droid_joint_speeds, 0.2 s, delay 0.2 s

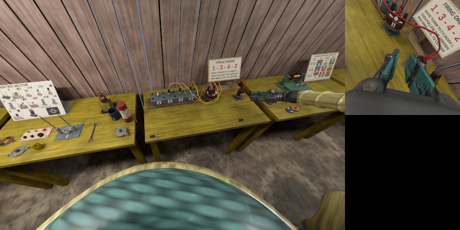R joints 108 53 30 68 20 -45 51, 914 -512 945, 51 68 -53, 86 -43 29, 25. Torso joints 706. Base. Camera 127 10 1549, 63 10 -77, 16 -99 0

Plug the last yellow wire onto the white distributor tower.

[0.36, -0.21, -0.46, 0.32, -0.42, 0.13, 0.10, 0.47, 0.000, 0.000, 0.000, 0.00]
